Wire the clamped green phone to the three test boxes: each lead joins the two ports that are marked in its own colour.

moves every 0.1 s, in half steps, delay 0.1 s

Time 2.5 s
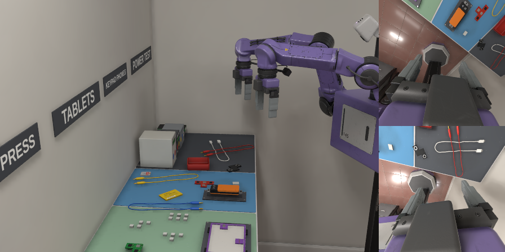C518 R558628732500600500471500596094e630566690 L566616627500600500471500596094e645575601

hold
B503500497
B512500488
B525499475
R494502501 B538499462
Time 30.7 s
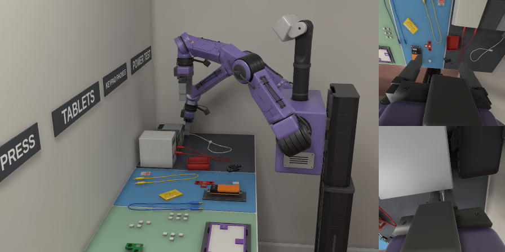C518 R493692789484599502513500599015e568593761 L494616688500600500522500598094e550575627

hold
hold
R500500500
R499498497
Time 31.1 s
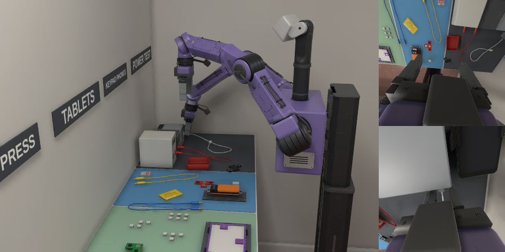C518 R493692789484599502513500599032e568593761 L494616688500600500522500598094e550575627

R509478497
R523458494500504500497e530466498
R542446492500524500500e537446484
R556448489501548498500e534436467
R561466488501572498500
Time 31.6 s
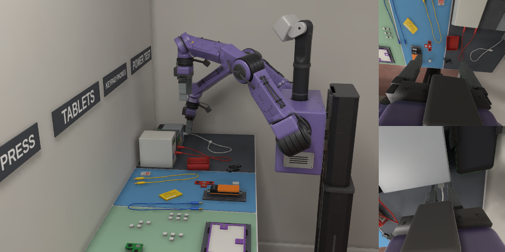C518 R498686788484599503522500598029e573586760 L494616689500600500522500598094e550575627

R559486487499586497500
R557502487498594499500
R553510490498596499500
R553514490498596499500
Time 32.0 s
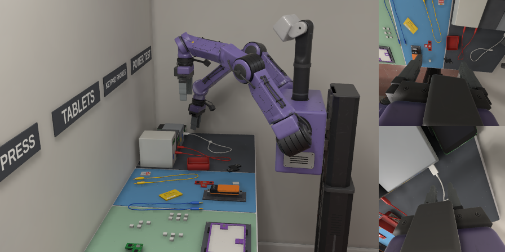C518 R507685786487599510562500578029e573579751 L494616688500600500522500598094e550574627

R553516490499596497500
R554516488499596497500
R553516490498598499500
R552516487498598499500
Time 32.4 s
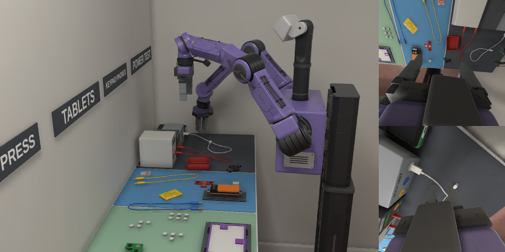C518 R514687785494599514592500539029e569577741 L494616688500600500522500598094e550574627

R551516486498596499500
R545514487500586500500
R538512490500572500500
R524508492500548500500
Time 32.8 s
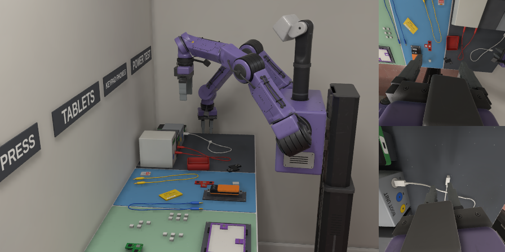C518 R521689783500599514600500498029e566577733 L494616688500600500522500598094e550574627

hold
L500500500
hold
R501500498
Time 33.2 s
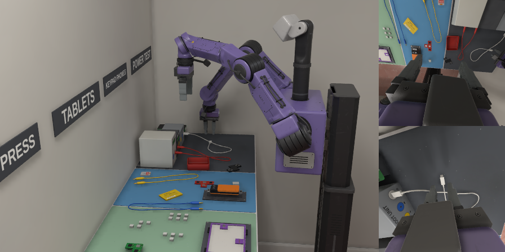C518 R523690783503599514598500482029e565578732 L494616688500600500522500598094e550574627

hold
R501502498
R501518498500502500500
R501538498
R501556498
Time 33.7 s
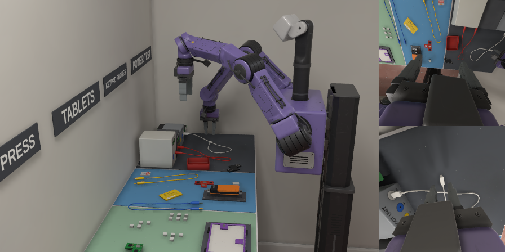C518 R523693782503599514598500481029e564578732 L494616688500600500522500598094e550574627

R501562498500502500500
R501556498
R503546499500502500500
R503528499
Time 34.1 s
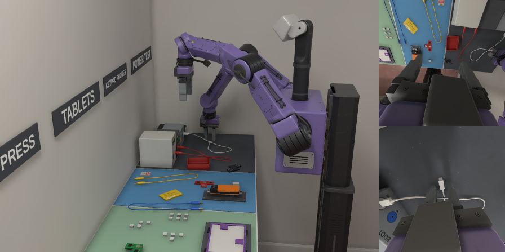C518 R524701782503599514598500480029e560583734 L494616688500600500522500598094e550574627

hold
hold
R500502500500500500471
hold
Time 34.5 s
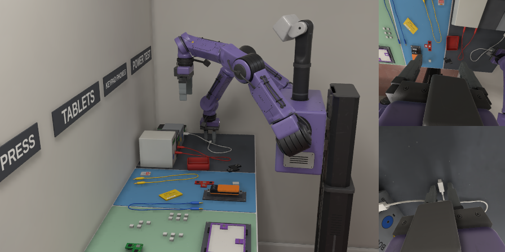C518 R524702782503599514598500480024e559584735 L494616688500600500522500598094e550574627

hold
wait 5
R498472499500496500500
R499444502500490500500
R494416513500472500500
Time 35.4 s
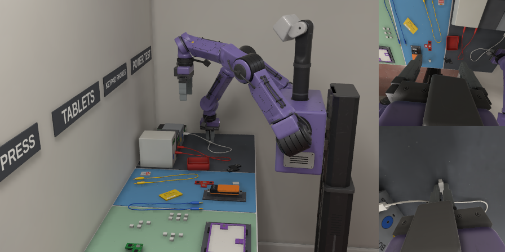C518 R523700782503599514598500481011e561582734 L494616689500600500522500598094e550574627

R489406524500450500500
R483420539500426500500
R477442552502410501500
R473466561502400501500
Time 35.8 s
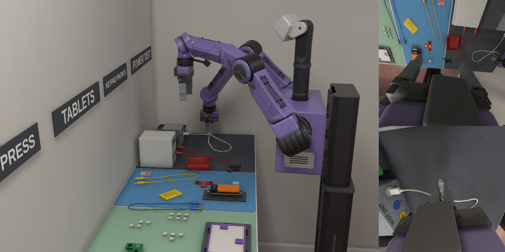C518 R522688786499599514600500506011e569576738 L494616688500600500522500598094e550574627

R472482563502396501500
R469490564503394502500
R470494562503394502500
R468498563503394502500
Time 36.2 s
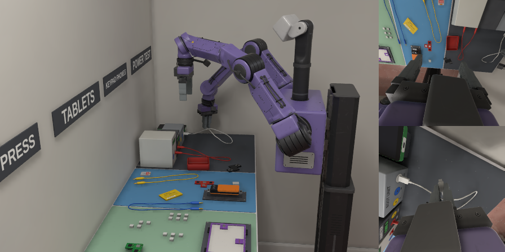C518 R517685796491599512579500561011e575578751 L494616688500600500522500598094e550574627

R466502561503394502500
R461514558502396501500
R454526554501402503500
R448536542501424503500
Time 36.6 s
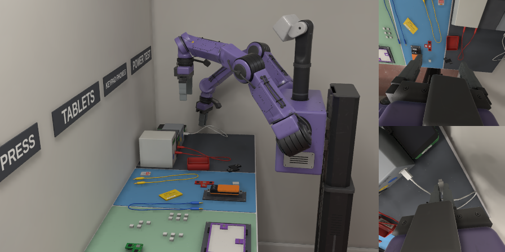C518 R512686804486599507542500591011e580586765 L494616688500600500522500598094e550574627

R444542530501450503500 L500500500
R440534517502474501500
R443522510502488501500
R455508503
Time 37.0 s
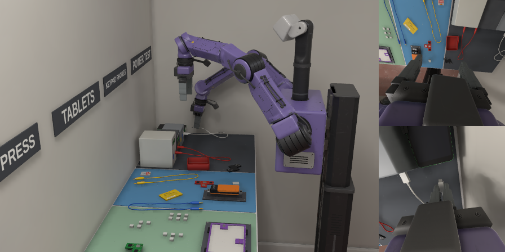C518 R504691808484599502515500599011e575597770 L494616689500600500522500598094e550574627

R473502501
hold
R497500501
hold
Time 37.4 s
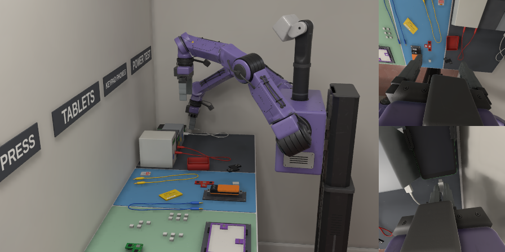C518 R499692809483599502514500599011e573599770 L494616689500600500522500598094e550574627

R498500499
hold
R496498499
R492498502
R488498504
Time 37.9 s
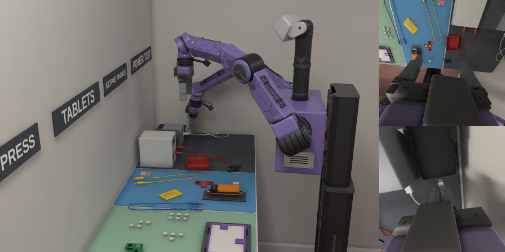C518 R499692809483599502514500599011e572599770 L494616689500600500522500598094e550574627

R485498504
R486500503
R483498503
R479500503 L498500499
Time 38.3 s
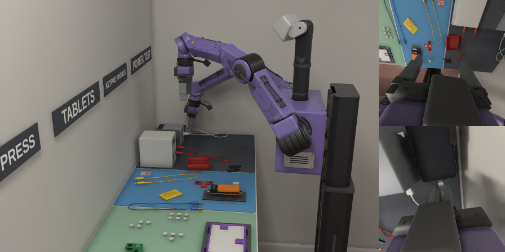C518 R497692809484599502514500599011e571601769 L495616688500600500522500598094e550574627

R471500504
R465500505
R464500507
R472500505
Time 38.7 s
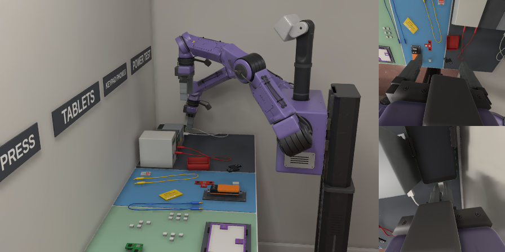C518 R496692809486599502514500599011e568603769 L495616688500600500522500598094e550574627

R478500504
R489500502 L492504502
R500500500
R503500499
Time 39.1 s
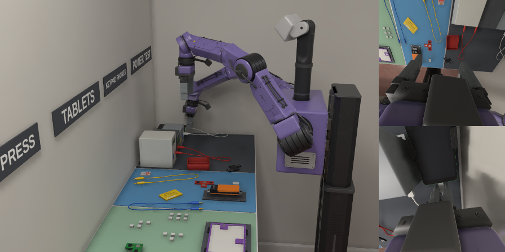C518 R496692809486599502514500599011e569603769 L495616688500600500522500598094e550574627

hold
R500500500
R500500500 L501500503
R500500500
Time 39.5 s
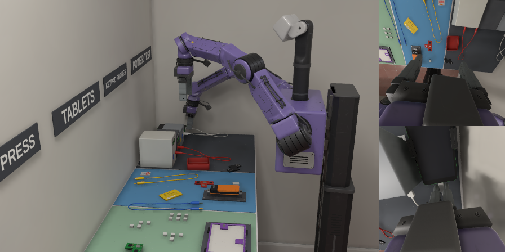C518 R496692809484599503514500599011e570601769 L494616688500600500522500598094e550574627

hold
R500500500500500500517 L499502497
L496512473
R503496499e508500506 L492526447
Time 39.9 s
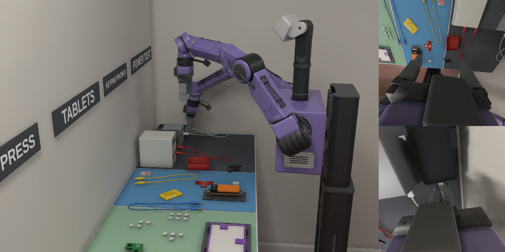C518 R496692809483599502514500599028e570601769 L494616688500600500522500598094e550574627

R514474497 L487544409
R527448489 L482560380
R533428462 L481570357
R534422429500498500500 L479574346
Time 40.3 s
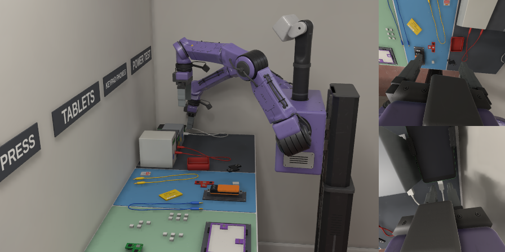C518 R499687808483599502514500599028e574597770 L492624673500600500522500598094e553568615

R525430387500494500500 L479576341
R517442357500492500500 L476578342e504486394
R511454336500492500500 L476580342e500496396
R506458326500492500500 L476580342
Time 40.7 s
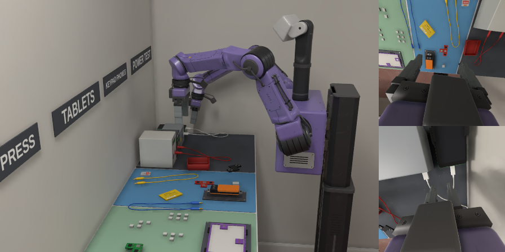C518 R502678793483598502511500599028e580583762 L489634653500600500522500598094e554565599

R507460324500492500500 L478580343
R507460324500492500500 L478580343
R509462323498490499500 L480578347
R507462321497490501500 L478574353e495522415
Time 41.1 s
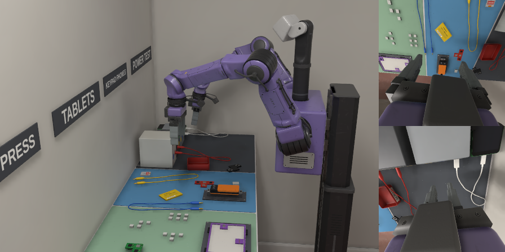C518 R503672768482598502507499600028e583572750 L486646629500600500522500598094e554567585

R507462321497490501500 L481564374
R506462323499492502500 L486552399
R504462322500492500500 L493534432
R506462323498492499500
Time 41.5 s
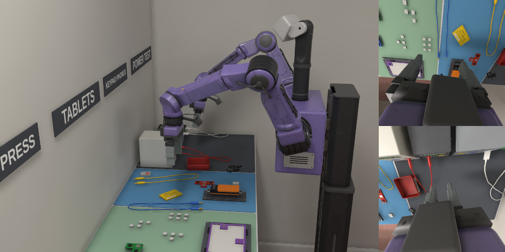C518 R504666741481598501503500600028e585566737 L483656610500600500522500598094e553570575

R506462326498490499500
R506464333
R505470356498492499500e507490440
R504476382e504494455
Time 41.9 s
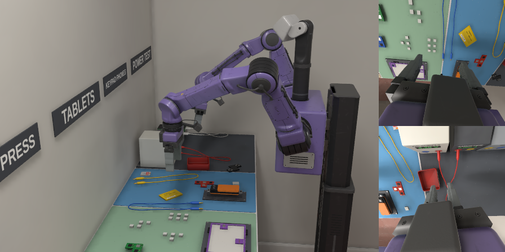C518 R505660714481598500498499600028e587563724 L483657607500600500522500598094e553570574

R502486422
R500492457499496502500
R500496483499498502500
hold
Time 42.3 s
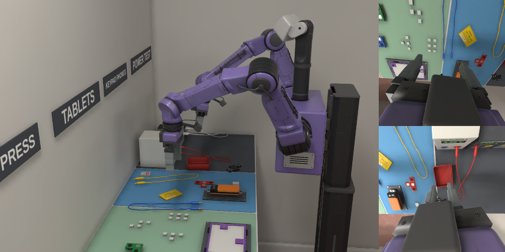C518 R506658704481598500496500600028e587563721 L483657607500600500522500598094e553570574

hold
R500500500
L499500502 B502500501
B510500501
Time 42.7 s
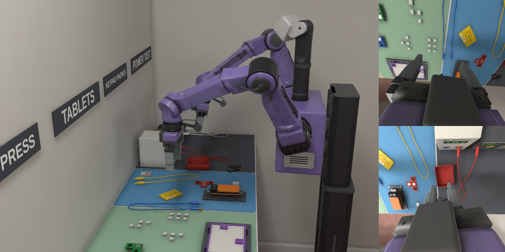C518 R506658704481598499496500600028e587562721 L483657607500600500522500598094e553570574

L499500502 B525500501
R496502502 B539500500
B545500500
B539500500
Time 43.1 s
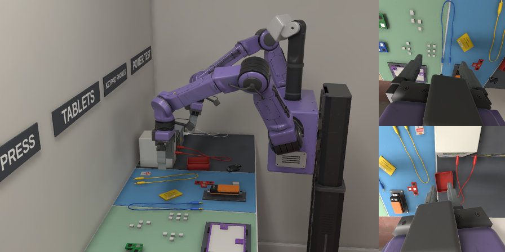C518 R493658706481598499496500600028e575562723 L470657610500600500522500598094e541570577

B524500500
hold
hold
hold
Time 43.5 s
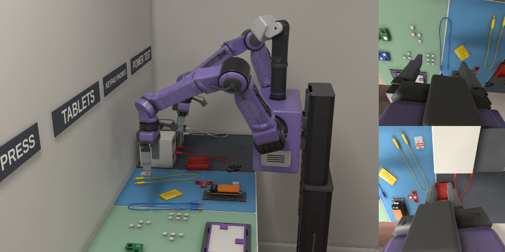C518 R487658708481598499496500600028e569563725 L465657611500600500522500598094e535570578

hold
hold
hold
hold
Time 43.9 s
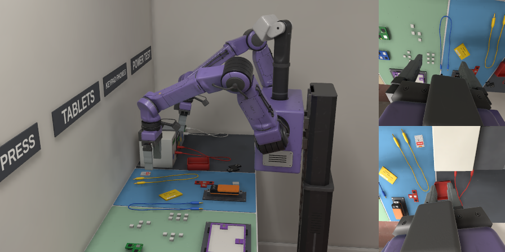C518 R487658708481598499496500600028e569562725 L464657611500600500522500598094e535570578

hold
hold
hold
hold
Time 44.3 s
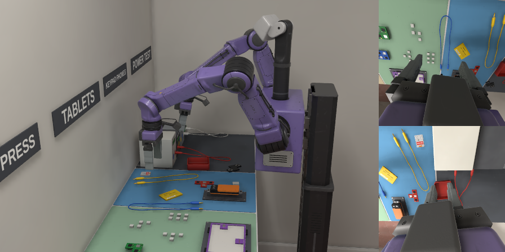C518 R487658708481598499496500600028e569562725 L464657611500600500522500598094e535570578

hold
hold
hold
R495502497500498500500
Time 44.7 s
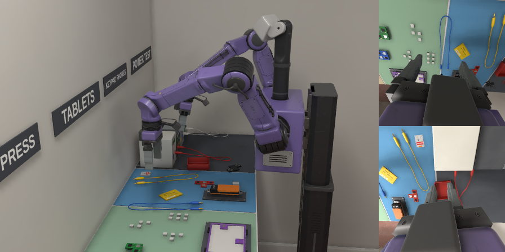C518 R487658708481598499496500600028e569562725 L465657611500600500522500598094e535570578

R483506489503494499500
R466510475504488498500e460516499
R447518460507484497500e436530502
R428526442507478497500e415544505
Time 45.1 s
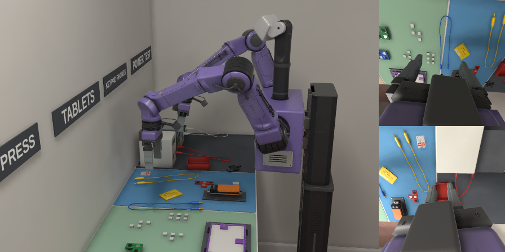C518 R483659704482598500490498599028e565564724 L465657611500600500522500598094e535570578

R411536428508474498500e397560503
R399542413507472500500e385576499
R392550403503474502500e379594498
R390554399499478504500e382608496
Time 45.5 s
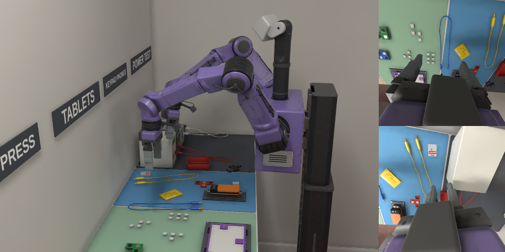C518 R470664693483598502478494597028e548574724 L465657611500600500522500598094e535570578

R392560403497484505500e388622495
R397562414494492506500e400628491
R405564429491498506500e415628491
R418564447491506506500e430622489
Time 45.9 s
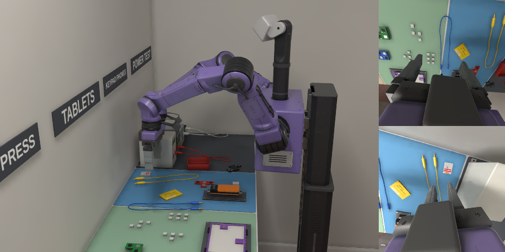C518 R455673679481598499472496596028e532593723 L465657611500600500522500598094e535570578

R432564464492510504500e446612490
R446558480493512503500e461596490
R461548490494510501500e473576494
R473534497497508501500e484552494
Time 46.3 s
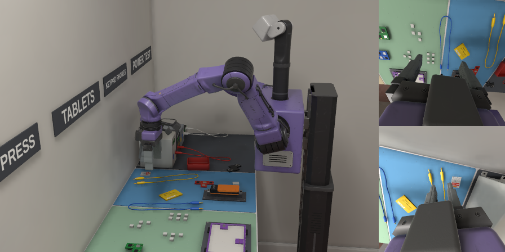C518 R445682675480598496477499597028e525608721 L465657611500600500522500598094e535570578

hold
hold
hold
hold
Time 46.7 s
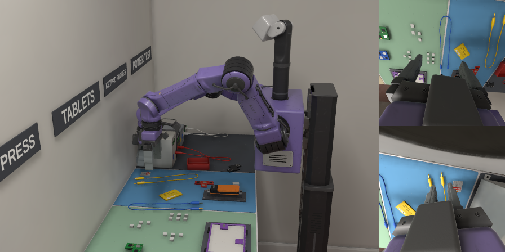C518 R444685675480598496478500598028e524612720 L465657611500600500522500598094e535570578

hold
R500526500499502502500
R499552502
R499578502
R499590502498502499500
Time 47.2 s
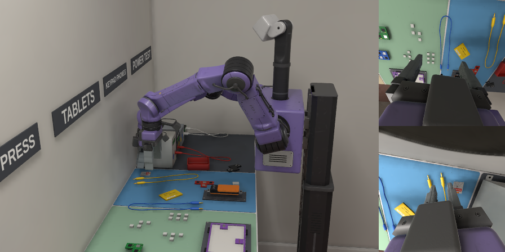C518 R443692675479598496479500598028e523614720 L465657611500600500522500598094e535570578

R500582500
R500566500500502500500
R500540500
hold
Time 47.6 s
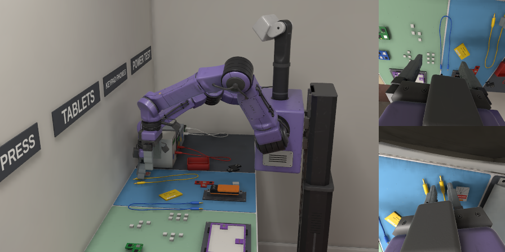C518 R443701675480598496480500598028e522620719 L465657611500600500522500598094e535570578

hold
R500502500500500500472
hold
hold
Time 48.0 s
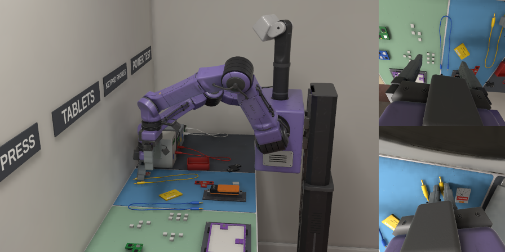C518 R443702675479598496480500598010e522620718 L465657611500600500522500598094e535570578

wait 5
R500472500
R502442501500502500500
R511406502499504502500e510440524
R525382505
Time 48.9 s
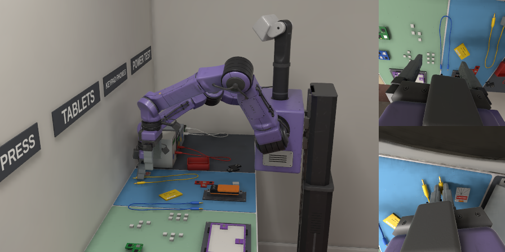C518 R443698675479598496481500598010e523617719 L464657611500600500522500598094e535570578

R552370509500506500500
R578364514500508500500
R604370517500510500500e565368565
R625380522500512500500
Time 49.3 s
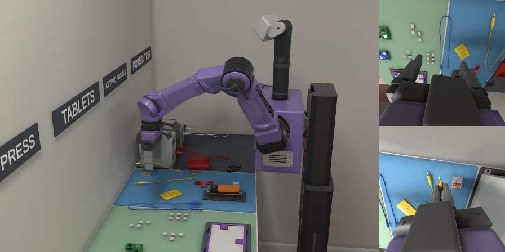C518 R450679676478597496484500599010e529599727 L464657611500600500522500598094e535570578

R643400524499512497500
R655420527499512497500e600390567
R664448536499512497500e605406566
R665472548501514498500e607420570
